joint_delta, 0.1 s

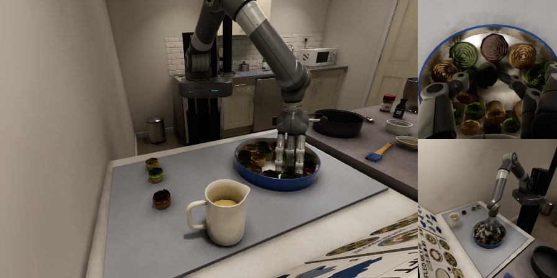R joints -22 48 21 94 -34 41 65, 547 388 57, 8 10 -99, 93 -36 4, 47, tips 0 -37 176, 30 113 166, 0 33 177, -30 113 165. Torso joints 859. Base. Camera 1183 153 435, -90 -9 -43, -8 100 -4

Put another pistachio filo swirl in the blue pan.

R500501500500500499501496t500501500i500500500m500498500r500500501 B500500500
